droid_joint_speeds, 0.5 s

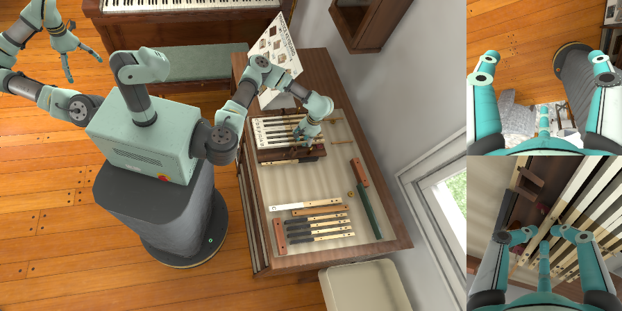R joints 88 0 105 102 67 91 25, 368 -515 71, -2 0 -100, 91 41 -2, 24, tips 0 -20 146, 17 11 146, -17 10 147. L joints 130 89 -101 123 -136 151 -76, 289 454 300, 0 0 -100, 64 -77 0, 142, tips 0 82 147, 71 -41 147, -71 -41 147. Torso joints 335. Base. Camera -339 -325 1082, 47 8 -88, 27 -96 5

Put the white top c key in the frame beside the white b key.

[0.29, 0.07, -0.06, 0.38, -0.22, -0.01, -0.38, 0.70, 0.000, -0.018, 0.000, 0.017, 0.008, 0.000, -0.017, 0.008, 0.001, 0.00, 0.00, 0.00, 0.01, 0.01, -0.01, 0.01, 0.00, 0.000, 0.000, 0.000, 0.000, 0.000, 0.000, 0.000, 0.000, 0.000, 0.002, 0.000, 0.000, 0.000]
